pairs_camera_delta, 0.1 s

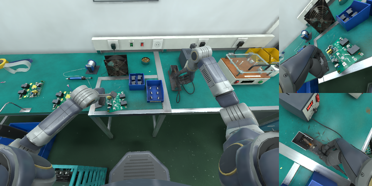R 258 -103 726, -58 29 76, 81 26 52, 8, tips 26 37 123, 23 62 126, 7 58 127, -12 53 121, -27 54 109. L -208 52 637, -1 62 79, 13 78 -61, 0, tips 18 -40 107, 19 -50 108, 7 -45 64, -10 -42 57, -22 -41 52. Base. Head -2 54. Camera 606, 0 -58 -81

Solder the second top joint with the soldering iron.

R: position x=+0 y=-11 z=-15 rotation rx=-0.1 ry=+0.0 rz=+0.0 grip=-8 thumb thumb_x=-5 thumb_y=+36 thumb_z=-18 index index_x=-3 index_y=-22 index_z=-9 middle middle_x=-2 middle_y=-16 middle_z=-8 ring ring_x=+0 ring_y=-3 ring_z=-2 little little_x=+0 little_y=+0 little_z=+0 | L: position x=+0 y=+0 z=-1 grip=+1 thumb thumb_x=+1 thumb_y=-5 thumb_z=-2 index index_x=+1 index_y=+4 index_z=-3 middle middle_x=+0 middle_y=+0 middle_z=+0 ring ring_x=+0 ring_y=+1 ring_z=+0 little little_x=+0 little_y=+0 little_z=+0 | base forward=+0 left=+0 turn_left=+0.0
